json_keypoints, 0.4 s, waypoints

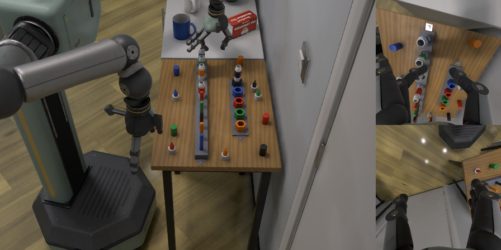R 418 -300 261, 0 0 -100, 0 100 0, 126, tips 0 -75 145, 23 74 147, 0 74 147, -23 74 147. L 476 353 139, -1 0 -100, 93 36 0, 45, tips 0 32 145, 23 -99 132, 0 -31 147, -23 -101 130. Base. Camera 734 -1008 1156, -18 66 -73, 97 25 -1
{"right": {"points": [417.9, -299.8, 381.2, 417.5, -372.8, 261.2, 417.6, -226.7, 261.3], "thumb": [0.0, -75.3, 145.1], "index": [23.0, 73.6, 146.7], "middle": [0.0, 73.6, 146.7], "ring": [-23.0, 73.6, 146.7]}, "left": {"points": [476.4, 353.0, 258.8, 506.1, 364.7, 138.6, 445.3, 341.5, 138.9], "thumb": [0.0, 32.2, 145.0], "index": [23.0, -99.2, 132.2], "middle": [0.0, -30.6, 146.9], "ring": [-23.0, -101.3, 130.3]}, "base": [0.0, 0.0, 0.000]}

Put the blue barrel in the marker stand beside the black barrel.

{"right": {"points": [417.8, -299.8, 381.2, 417.6, -372.9, 261.3, 417.7, -226.8, 261.2]}, "left": {"points": [418.5, 380.4, 246.7, 441.3, 402.3, 126.4, 393.5, 358.2, 126.9], "thumb": [0.0, 33.0, 145.1], "index": [23.0, -100.5, 130.8], "middle": [0.0, -30.6, 146.3], "ring": [-23.0, -102.5, 129.9]}, "base": [0.0, -0.1, 0.000]}
